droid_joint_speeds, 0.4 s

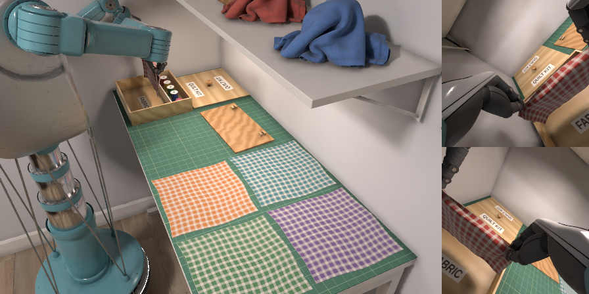R joints 71 7 -90 88 32 -91 105, 494 19 991, 3 9 -100, 94 -35 -1, 0, tips 15 37 125, 20 51 126, 5 48 126. L joints 39 20 -23 93 25 -82 1, 567 203 1018, 3 10 -99, -94 35 0, 0, tips 14 -43 123, 22 -47 125, 6 -45 124. Torso joints 422. Base. Camera -248 -1106 1587, 55 59 -59, 71 -71 -4

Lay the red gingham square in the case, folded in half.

[-0.07, -0.09, 0.00, -0.39, -0.07, 0.26, -0.12, 1.00, 0.000, 0.000, 0.000, 0.000, 0.000, 0.000, 0.000, 0.000, 0.000, 0.12, -0.10, -0.04, -0.42, -0.02, 0.25, -0.11, 1.00, 0.000, 0.000, 0.000, 0.000, 0.000, 0.000, 0.000, 0.000, 0.000, 0.000, 0.000, 0.000, 0.000]
